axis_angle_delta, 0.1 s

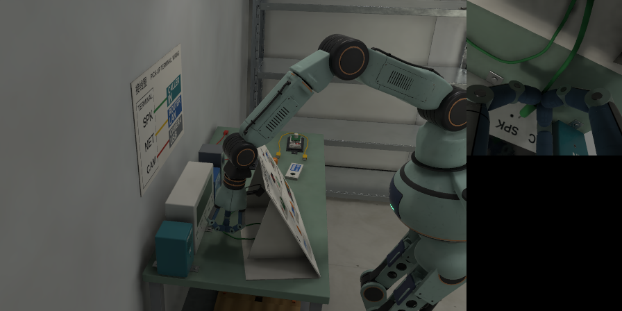R 567 264 49, 14 1 -99, -12 99 -1, 2, tips 0 -12 133, 3 3 133, -9 5 132. Base. Camera 378 1297 797, 15 -89 -44, -99 -17 1

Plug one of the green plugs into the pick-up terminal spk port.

position: 0.1 -0.1 -0.8; rotation: -0.16 -0.40 -0.90 1.1; gripper: 0.0; thumb: 0.0 0.7 -0.4; index: -0.9 -0.6 -0.7; middle: 0.6 -0.4 -0.4
base: 0.0 0.0 0.0
